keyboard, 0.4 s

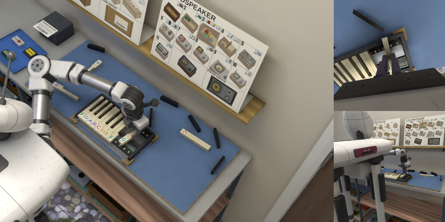R -11 1413 920, 8 99 7, 66 0 -75, 11. Base. Camera 1480, 6 81 58, 100 -7 0

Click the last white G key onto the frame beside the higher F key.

> a29 f1 w9 q6 x11
